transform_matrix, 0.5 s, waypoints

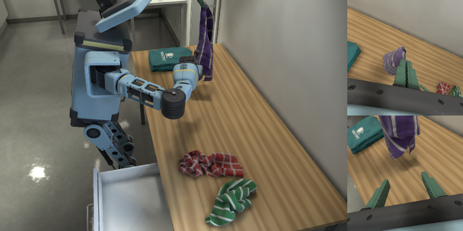R 473 -66 1072, 34 62 -70, 88 -48 0, 70. L 555 122 1375, 57 1 -82, 16 -98 10, 2. Base. Camera 98 -1362 1893, 15 75 -64, 98 -20 0
right matrix: 0.337 0.876 0.345 0.473 0.616 -0.482 0.623 -0.066 0.712 0.002 -0.702 1.072; gripper: 0.070
left matrix: 0.803 0.162 0.574 0.555 0.189 -0.982 0.014 0.122 0.566 0.097 -0.819 1.375; gripper: 0.002
base: 0.000 0.000 0.000

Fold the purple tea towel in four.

right matrix: 0.347 0.871 0.348 0.473 0.616 -0.491 0.616 -0.066 0.708 0.000 -0.707 1.072
left matrix: 0.804 0.164 0.571 0.555 0.186 -0.982 0.019 0.122 0.564 0.091 -0.821 1.375; gripper: 0.000
